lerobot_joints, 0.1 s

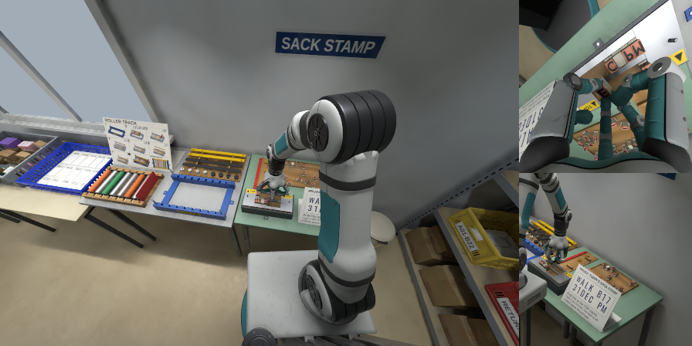R joints -13 24 121 4 42 20, 466 103 126, -12 2 -99, 97 -19 -12, 16, tips 0 -23 146, 26 -9 109, 8 10 147, -7 10 147, -26 -8 108. Torso joints 731. Base. Camera 17 185 851, 62 -2 -78, -3 -100 0
{"j1.pos": -12.5, "j2.pos": 24.2, "j3.pos": 120.6, "j4.pos": 3.9, "j5.pos": 41.8, "j6.pos": 20.2, "grip.pos": 10, "thumb_x.pos": 0.0, "thumb_y.pos": -23.1, "thumb_z.pos": 146.3, "index_x.pos": 25.9, "index_y.pos": -8.5, "index_z.pos": 108.6, "middle_x.pos": 7.8, "middle_y.pos": 10.2, "middle_z.pos": 146.9, "ring_x.pos": -6.9, "ring_y.pos": 10.3, "ring_z.pos": 147.1, "little_x.pos": -25.7, "little_y.pos": -7.9, "little_z.pos": 108.5, "t1.pos": 730.5, "forward.pos": 0.0, "left.pos": 0.0, "turn_left.pos": 0.0}

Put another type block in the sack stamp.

{"j1.pos": -14.1, "j2.pos": 23.4, "j3.pos": 122.0, "j4.pos": 5.3, "j5.pos": 42.0, "j6.pos": 21.5, "grip.pos": 1, "thumb_x.pos": 0.0, "thumb_y.pos": -13.0, "thumb_z.pos": 141.3, "index_x.pos": 26.0, "index_y.pos": -8.6, "index_z.pos": 108.8, "middle_x.pos": 5.4, "middle_y.pos": 4.6, "middle_z.pos": 143.7, "ring_x.pos": -3.6, "ring_y.pos": 2.8, "ring_z.pos": 143.4, "little_x.pos": -25.8, "little_y.pos": -7.9, "little_z.pos": 108.4, "t1.pos": 730.5, "forward.pos": -0.1, "left.pos": 0.1, "turn_left.pos": 0.0}
